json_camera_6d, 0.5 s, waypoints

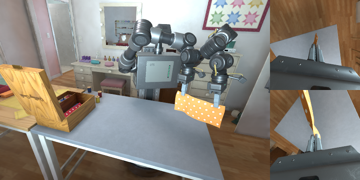R 279 18 768, -1 91 41, -70 28 -66, 2. L 404 73 662, 9 94 31, -69 29 -66, 2. Base. Camera 590, 3 -91 -42
{"right": {"position": [0.279, 0.018, 0.768], "rotation": [0.716, 0.290, -0.635, -0.698, 0.283, -0.658], "gripper": 0.002}, "left": {"position": [0.404, 0.073, 0.662], "rotation": [0.715, 0.158, -0.681, -0.693, 0.287, -0.661], "gripper": 0.002}, "base": [0.000, 0.000, 0.000]}

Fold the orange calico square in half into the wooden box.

{"right": {"position": [0.279, 0.018, 0.768], "rotation": [0.716, 0.291, -0.634, -0.698, 0.284, -0.658], "gripper": 0.000}, "left": {"position": [0.404, 0.073, 0.662], "rotation": [0.715, 0.158, -0.682, -0.694, 0.287, -0.661], "gripper": 0.000}, "base": [-0.017, 0.000, 0.007]}
